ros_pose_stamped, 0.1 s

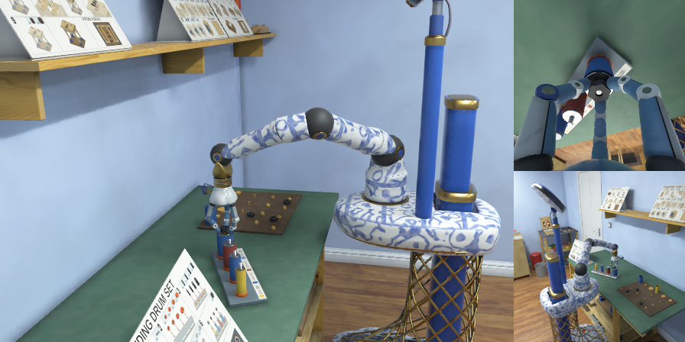R 571 237 118, 1 0 -100, -82 -57 0, 28, tips 0 -23 146, 21 9 146, -17 12 146. Base. Camera 43 1728 772, 26 -93 -28, -97 -26 -3
pose: {position: {x: 0.5711, y: 0.2374, z: 0.1178}, orientation: {x: -0.887, y: 0.463, z: -0.003, w: 0.001}}
gripper: {position: 0.0280}
thumb: {thumb_x: 0.0000, thumb_y: -0.0230, thumb_z: 0.1459}
index: {index_x: 0.0205, index_y: 0.0088, index_z: 0.1458}
middle: {middle_x: -0.0169, middle_y: 0.0118, middle_z: 0.1460}
base: {forward: 0.0000, left: 0.0000, turn_left: 0.000}

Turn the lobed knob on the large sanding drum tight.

pose: {position: {x: 0.5712, y: 0.2375, z: 0.1189}, orientation: {x: -0.886, y: 0.463, z: -0.003, w: 0.001}}
gripper: {position: 0.0333}
thumb: {thumb_x: 0.0000, thumb_y: -0.0265, thumb_z: 0.1459}
index: {index_x: 0.0231, index_y: 0.0114, index_z: 0.1458}
middle: {middle_x: -0.0214, middle_y: 0.0138, middle_z: 0.1460}
